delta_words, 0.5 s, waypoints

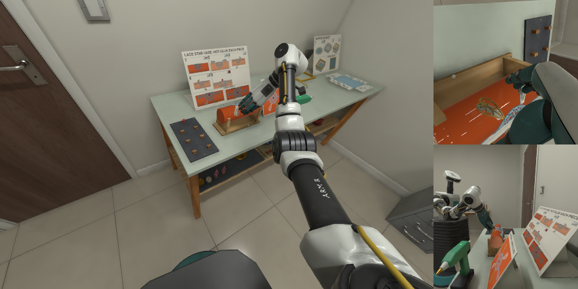R 186 363 600, -25 72 64, -58 42 -70, 96, tips 15 -11 123, 21 104 125, 4 105 126, -13 105 122, -28 103 103. Base. Camera 502, 5 74 67, 100 -6 0

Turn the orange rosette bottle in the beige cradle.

R left 23 up 34 away 4 tipnear 10 cw 39 tipleft 5 close 1t500502501i500497501m500497500r500497500l500498502 B500500500
